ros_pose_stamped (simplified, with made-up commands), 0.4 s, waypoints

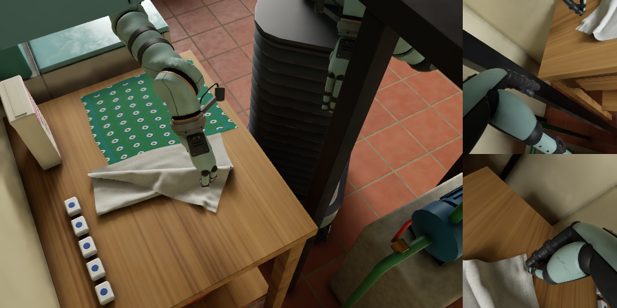R 500 -148 61, 0 0 -100, 81 59 0, 0, tips 12 39 103, 19 43 106, 3 40 104. L 276 51 145, 0 0 -100, -100 0 0, 81, tips 13 10 103, 18 -89 104, 3 -89 105. Camera 904 21 783, -54 -16 -83, -28 96 0
right_pose: {position: {x: 0.5003, y: -0.1478, z: 0.0612}, orientation: {x: 0.454, y: 0.891, z: 0.002, w: 0.001}}
right_gripper: {position: 0.0000}
right_thumb: {thumb_x: 0.0120, thumb_y: 0.0390, thumb_z: 0.1029}
right_index: {index_x: 0.0189, index_y: 0.0432, index_z: 0.1058}
right_middle: {middle_x: 0.0030, middle_y: 0.0398, middle_z: 0.1044}
left_pose: {position: {x: 0.2756, y: 0.0515, z: 0.1445}, orientation: {x: -0.708, y: 0.706, z: 0.001, w: 0.000}}
left_gripper: {position: 0.0806}
left_thumb: {thumb_x: 0.0127, thumb_y: 0.0103, thumb_z: 0.1033}
left_index: {index_x: 0.0178, index_y: -0.0890, index_z: 0.1043}
left_middle: {middle_x: 0.0034, middle_y: -0.0895, middle_z: 0.1053}

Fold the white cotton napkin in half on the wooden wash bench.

right_pose: {position: {x: 0.5095, y: -0.1432, z: 0.0484}, orientation: {x: 0.433, y: 0.902, z: -0.002, w: 0.002}}
right_gripper: {position: 0.0287}
right_thumb: {thumb_x: 0.0120, thumb_y: 0.0162, thumb_z: 0.1041}
right_index: {index_x: 0.0201, index_y: 0.0608, index_z: 0.1073}
right_middle: {middle_x: 0.0014, middle_y: 0.0601, middle_z: 0.1061}
left_pose: {position: {x: 0.2759, y: 0.0516, z: 0.1444}, orientation: {x: -0.708, y: 0.706, z: 0.001, w: 0.000}}
